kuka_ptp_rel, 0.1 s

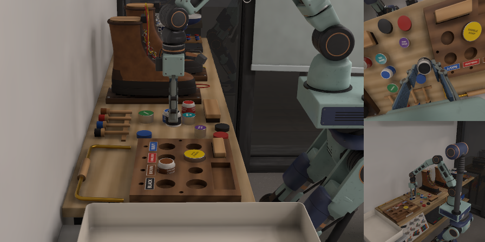R joints -1 32 17 100 -12 51 24, 516 124 98, 0 0 -100, 1 100 0, 44. Torso joints 330. Base. Camera 537 1696 687, -3 -93 -37, -100 3 1

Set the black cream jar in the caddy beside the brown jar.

PTP_REL {A1 -2.36, A2 0.76, A3 0.09, A4 -2.13, A5 -0.09, A6 1.41, A7 2.15}
GRIP(36.5)
